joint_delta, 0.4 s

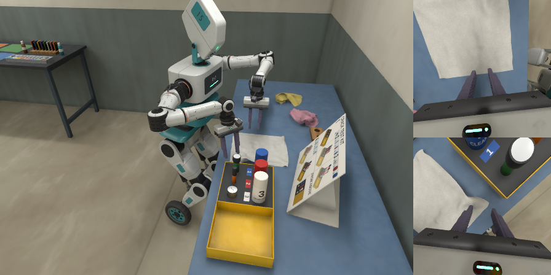R joints 108 71 -101 125 -89 87 -89, 397 -299 51, 15 -1 -99, -59 -80 -8, 55. L joints 103 9 -94 93 -79 83 11, 415 -40 63, 3 -6 -100, -95 -31 -1, 35. Torso joints 278. Base. Camera 813 -1298 888, -40 72 -57, 88 48 -1

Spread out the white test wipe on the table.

R507477487451537516620491 L511473509578508494605500 B500500500
